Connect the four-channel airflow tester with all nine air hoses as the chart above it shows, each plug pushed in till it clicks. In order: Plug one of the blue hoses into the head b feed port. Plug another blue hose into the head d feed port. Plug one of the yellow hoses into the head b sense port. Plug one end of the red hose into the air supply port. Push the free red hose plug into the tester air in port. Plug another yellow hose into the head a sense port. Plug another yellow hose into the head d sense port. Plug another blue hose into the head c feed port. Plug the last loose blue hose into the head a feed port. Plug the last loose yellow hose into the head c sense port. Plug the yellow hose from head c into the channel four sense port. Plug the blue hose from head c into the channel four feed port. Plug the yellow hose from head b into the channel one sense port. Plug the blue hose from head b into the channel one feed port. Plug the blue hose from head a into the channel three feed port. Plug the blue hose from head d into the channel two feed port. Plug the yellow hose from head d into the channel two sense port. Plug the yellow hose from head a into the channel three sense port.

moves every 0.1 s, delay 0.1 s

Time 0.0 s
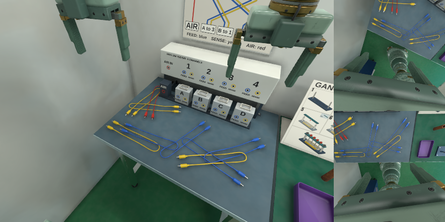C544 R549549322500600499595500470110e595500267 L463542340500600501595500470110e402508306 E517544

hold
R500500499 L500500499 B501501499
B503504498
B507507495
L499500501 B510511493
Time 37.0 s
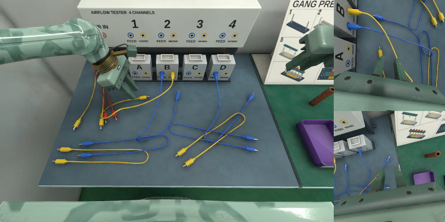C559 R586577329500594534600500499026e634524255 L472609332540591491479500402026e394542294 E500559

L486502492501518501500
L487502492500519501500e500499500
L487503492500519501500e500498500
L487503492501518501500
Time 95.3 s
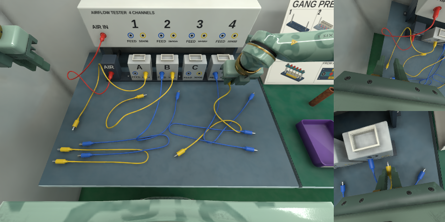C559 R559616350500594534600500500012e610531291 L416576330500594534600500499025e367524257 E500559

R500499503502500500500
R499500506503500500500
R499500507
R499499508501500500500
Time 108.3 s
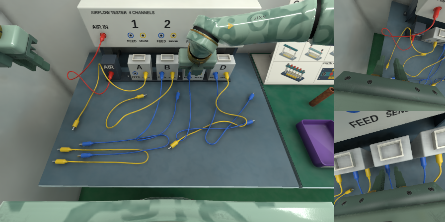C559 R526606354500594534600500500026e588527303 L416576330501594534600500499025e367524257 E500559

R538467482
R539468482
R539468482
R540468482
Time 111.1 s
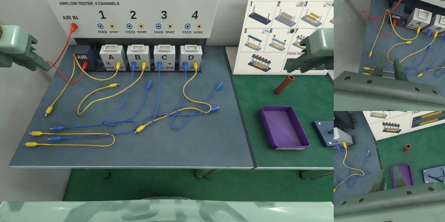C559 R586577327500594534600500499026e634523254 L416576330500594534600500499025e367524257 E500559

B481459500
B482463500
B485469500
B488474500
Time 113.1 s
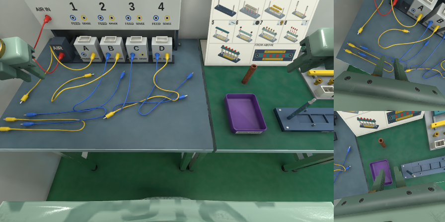C559 R586577327500594534600500499026e634523254 L408583327490594533595499530025e365527255 E500559

L485514493500482501500
L485513493500482500500
L485514493500482500500
L485514493500482500500
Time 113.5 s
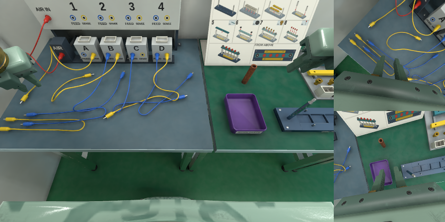C559 R586577327500594534600500499026e634523254 L401590323481594528582500558025e365529254 E500559

L486514493500482500500
L486514493500482500500
L485514493500482501500
L486514492500483501500
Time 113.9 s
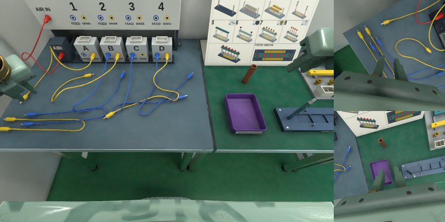C559 R586577327500594534600500499026e634523254 L395596321475594522565500576025e365530253 E500559

L486514492500483500500
L486514492500482500500
L486514493500482500500
L486513493500482500500
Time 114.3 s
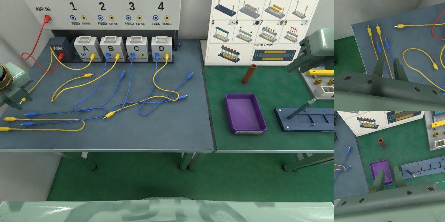C559 R586577327500594534600500499026e634523254 L389602318469594515543500590025e365532253 E500559

L486513492500482500500
L486514492500483501500
L486514492500482501500
L487514493500482500500
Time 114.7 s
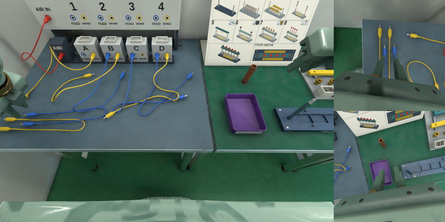C559 R586577327500594534600500499026e634523254 L383608315466594506517500599025e365533254 E500559

L488513493500484500500
L493508495500490500500
hold
hold
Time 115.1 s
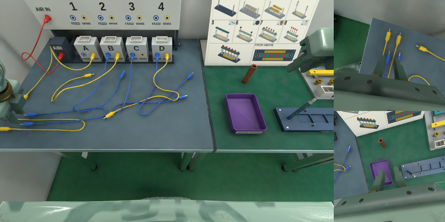C559 R586577327500594534600500499026e634523254 L378614312466594498495500600025e365534255 E500559

L500511499500500500490
L499523499
L499524499
L500518499
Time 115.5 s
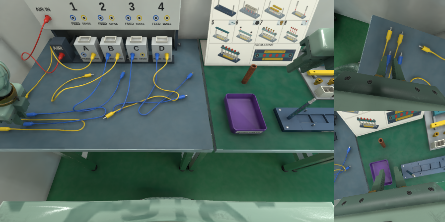C559 R586577327500594534600500499026e634523254 L378619312466594498494500600015e365535256 E500559

L500512499
L500509499
hold
hold
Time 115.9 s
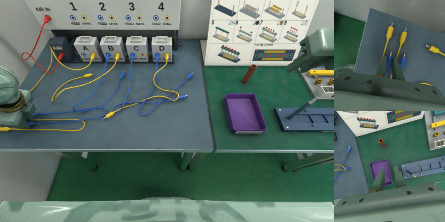C559 R586577327500594534600500499026e634523254 L378625312466594498494500600015e366537259 E500559

L500503500
hold
L500502500500500500485
hold
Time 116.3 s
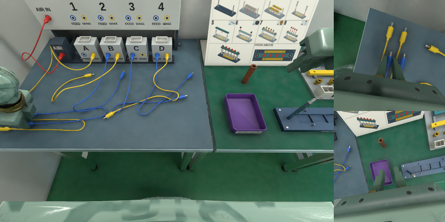C559 R586577327500594534600500499026e634523255 L378625312465594498494500600014e366537259 E500559

hold
hold
L500500500
L500488504500502499500
L500474509500505499500
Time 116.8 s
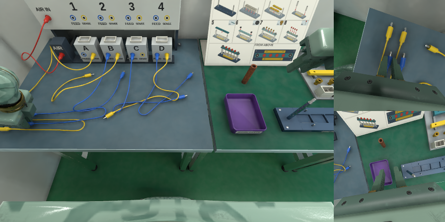C559 R586577327500594534600500499026e634523254 L378624312466594498494500600011e366537258 E500559

L500464511500511500500
L500459513500516501500
L500458514500518501500
L500460514499518500500
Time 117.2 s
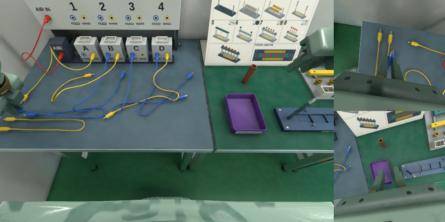C559 R586577327500594534600500499026e634523254 L378608318466594505513499599011e365534254 E500559

L502461516499518500500
L504463518500517500500
L509467523500517500500
L514472528500518500500
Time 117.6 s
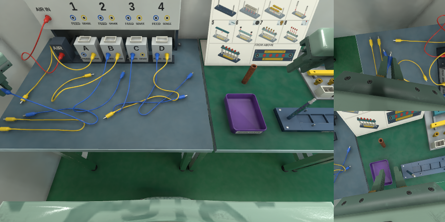C559 R586577327500594534600500499026e634523254 L379592325469594514539500592011e364531253 E500559

L518480532500518500500
L522488534500518500500
L524494535500518500500
L525497535501517500500
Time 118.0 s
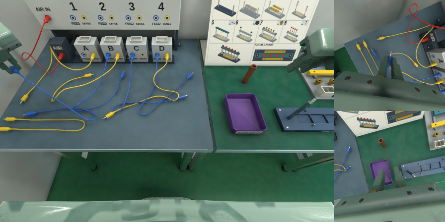C559 R586577327500594534600500499026e634523254 L388584339473594521563501578011e368528262 E500559

L525498535501518500500
L526499536501518499500e516496525
L526501535501518499500
L525503534501518500500
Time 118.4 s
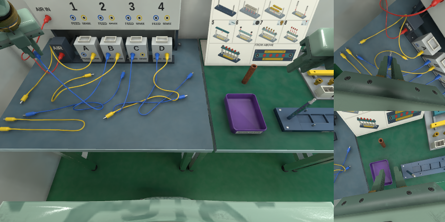C559 R586577327500594534600500499026e634523254 L399583355480594527581500559011e375526274 E500559

L523513531501518500500
L519523526501518500500
L514532519501518500500
L511538513501518499500
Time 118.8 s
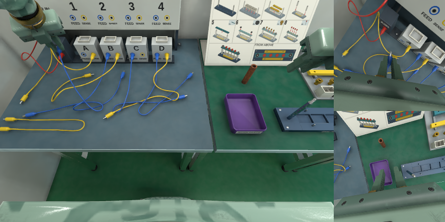C559 R586577327500594534600500499026e634523254 L408590367488594532594500534011e383529284 E500559

L506541509501518499500
L502540509501518500500
L500537517500516500500
L501531524500512500500
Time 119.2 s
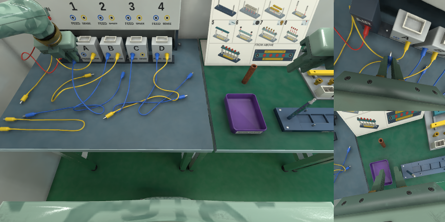C559 R586577327500594534600500499026e634523254 L411607373497594534600500508011e386539288 E500559

L500519517501507500500
L499507506
hold
hold
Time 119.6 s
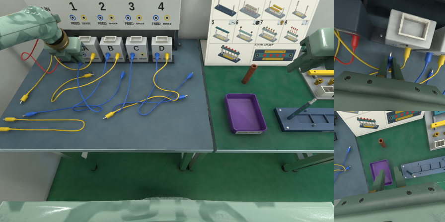C559 R586577327500594534600500499026e634523254 L411614379500594534600500499011e392545292 E500559

hold
hold
L500498505
L500496511501500500500
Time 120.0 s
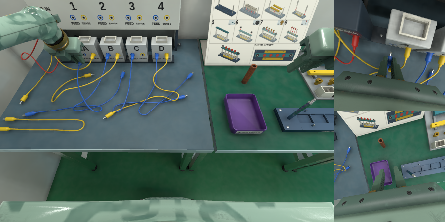C559 R586577327500594534600500499026e634523254 L411614379500594534600500499011e392545292 E500559

L500497511
L500499509
L500499508501500500500
L500499508
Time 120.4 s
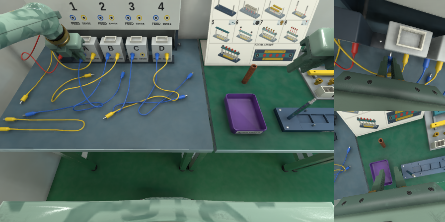C559 R586577327500594534600500499026e634523254 L411613384501594535600500499011e397546296 E500559

L499500509
L499500511
L499500510
L499500510
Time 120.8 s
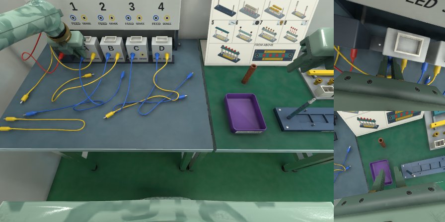C559 R586577327500594534600500499026e634523255 L411613387501594534600500498011e400547298 E500559

hold
hold
L499500503
L499500501
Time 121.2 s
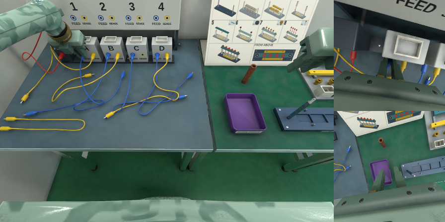C559 R586577327500594534600500499026e634523255 L411613388501594534600500499011e402547299 E500559

L499500500
hold
hold
L499500501500500500514
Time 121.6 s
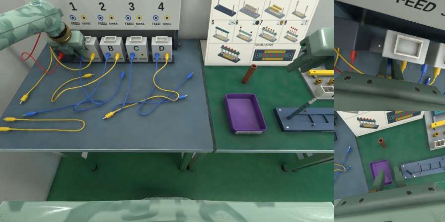C559 R586577327500594534600500499026e634523254 L411613387501594535600500499011e400547298 E500559

hold
hold
hold
L500498499
L500486495e491488496
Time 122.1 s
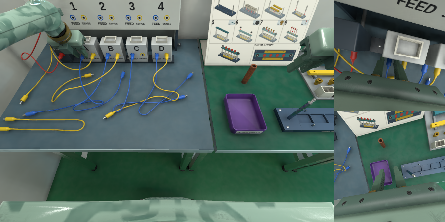C559 R586577327500594534600500499026e634523254 L411613387501594535600500499025e401547298 E500559

L500471492501498500500
L499460491500491500500
L497456493500485500500
L493455491500482500500
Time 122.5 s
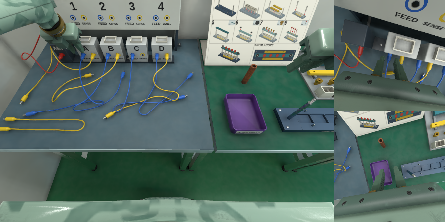C559 R586577327500594534600500499026e634523254 L411603385499593536600500505025e396540296 E500559

L488458485499481500500
L483461479499481500500
L479466475499481500500e483476483
L476478469499481500500
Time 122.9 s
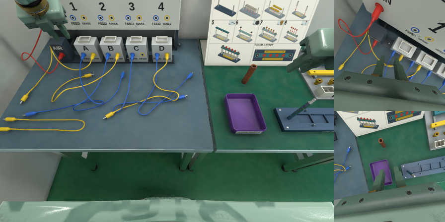C559 R586577327500594534600500499026e634523254 L406585379489593534595500531025e390530291 E500559

L474490465499481500500
L472503464499481500500
L473513465499481500500
L474519465499481500500
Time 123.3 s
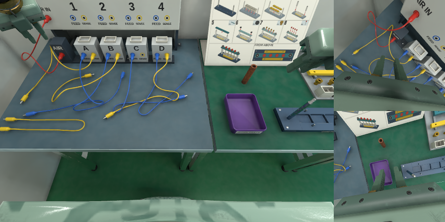C559 R586577327500594534600500499026e634523254 L395580365481594529583499556025e380525281 E500559

L475522466499481500500
L475523466500481500500
L476523466499481500500
L476523467499481500500
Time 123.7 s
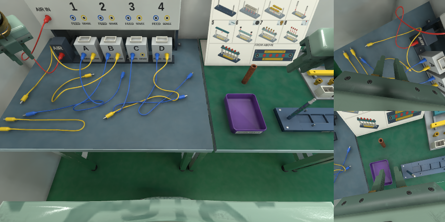C559 R586577327500594534600500499026e634523254 L384589350473594523563499578025e373528271 E500559

L476523467499481500500
L477523467500482500500
L476523466500482500500
L476523466500481500500
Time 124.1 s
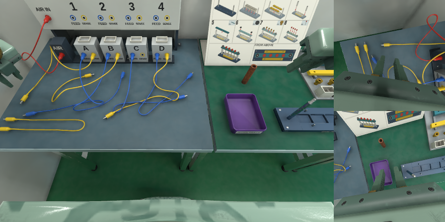C559 R586577327500594534600500499026e634523254 L372601334468594513536500593025e367533259 E500559

L477523467500481500500
L477523467499481500500
L478521469499483500500
L486513480500489500500
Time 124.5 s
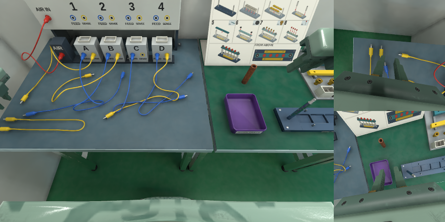C559 R586577327500594534600500499026e634523254 L364610322466594504511500599025e364536253 E500559

hold
hold
hold
L501511500
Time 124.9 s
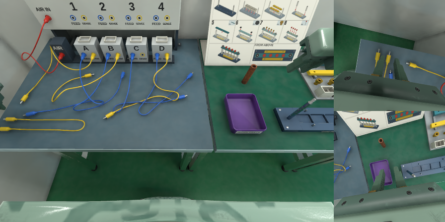C559 R586577327500594534600500499026e634523254 L360614317466594501502500600025e364536250 E500559

L501523499
L501524499e503501511
L501517500
L501511500
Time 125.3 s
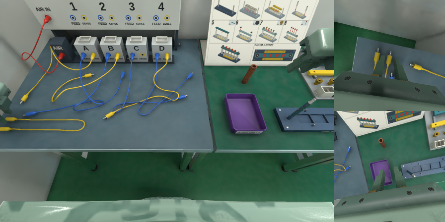C559 R586577327500594534600500499026e634523254 L360621317466594500502500600025e365537253 E500559

L500509499
hold
L500501499
hold
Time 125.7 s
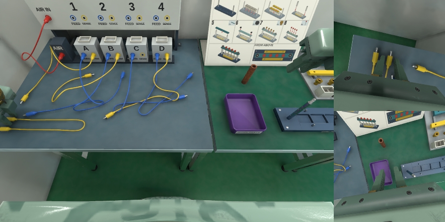C559 R586577327500594534600500499026e634523254 L360625317466594501502500600025e365538255 E500559

hold
L500500500500500500474
hold
hold
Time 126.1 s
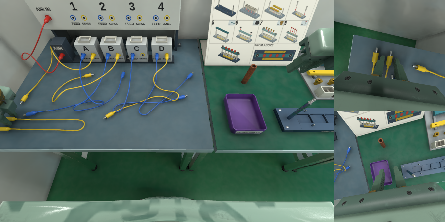C559 R586577327500594534600500499026e634523254 L360625317466594501502500600013e365538255 E500559

hold
L500496500
L500483505500502500500
L500467511500505500500
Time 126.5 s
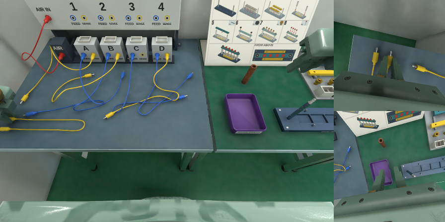C559 R586577327500594534600500499026e634523254 L360624317466594501502500600011e365538255 E500559

L500455515500510500500
L500450517500513500500
L501448518500515500500
L505449519499516501500
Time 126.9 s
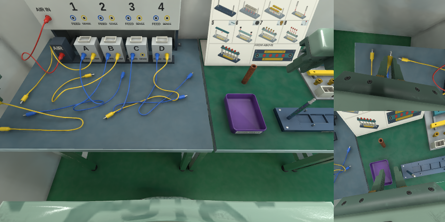C559 R586577327500594534600500499026e634523254 L361605324467594507518499598011e364535252 E500559

L517457521499516501500
L530469524500516500500
L542485524500516500500e508489523
L549499521500516500500e510491525
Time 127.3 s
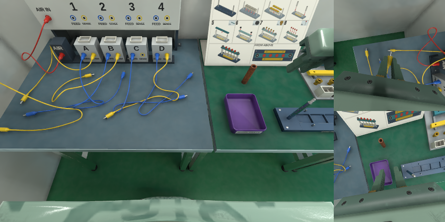C559 R586577327500594534600500499026e634523254 L370588333469594514541500591011e365531255 E500559

L552507519500516500500e512493527
L551511518500516499500
L551511518500516499500
L552511517500516499500
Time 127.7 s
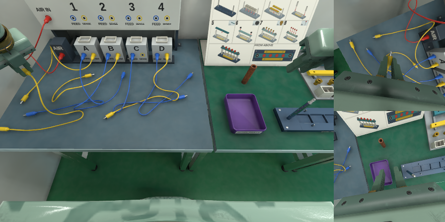C559 R586577327500594534600500499026e634523254 L395592343473594521564501577011e372528270 E500559

L552510518501516499500
L553510519501516499500
L552510518500516499500
L552510518500516499500
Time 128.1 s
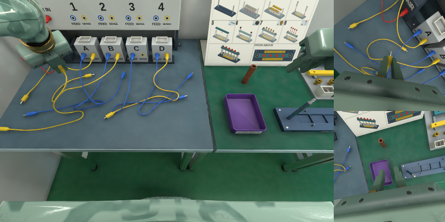C559 R586577327500594534600500499026e634523254 L418597351480594527581501559011e382529283 E500559

L552510518501515499500
L553510517501516500500e530505527
L552510517501516500500e531506525
L551510518500516499500e533508523
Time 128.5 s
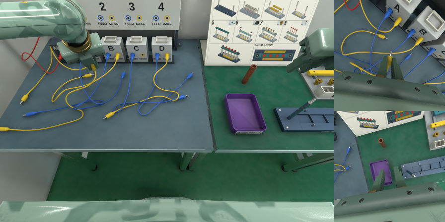C559 R586577327500594534600500499026e634522254 L438600357485594531591501541011e391531292 E500559

L551510518500516499500
L552510518501516499500
L551511519501516499500
L547514523501515500500
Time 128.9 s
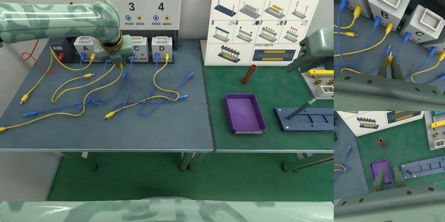C559 R586577327500594534600500499026e634523254 L460605365494594533598500518011e407535302 E500559

L535520530501513500500
L522523534501511499500
L510515523501507499500
L502505509
